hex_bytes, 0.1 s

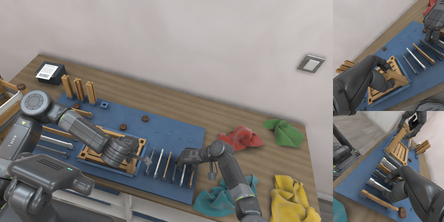R 189 924 439, 0 100 0, -97 0 25, 22, tips 15 29 124, 24 66 126, 6 66 125, -10 40 66, -21 39 59. L -47 842 443, -1 100 -1, -26 -1 -96, 25, tips 15 -25 125, 24 -65 126, 6 -65 126, -10 -42 56, -22 -42 51. Base. Camera 1003, 9 77 63, 99 -11 0

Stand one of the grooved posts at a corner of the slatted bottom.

800800800800800800C458008008008008008008008008008008008008008008007FE8057B8800800800B608008008008017F08018007F0802800800800800800800800800800
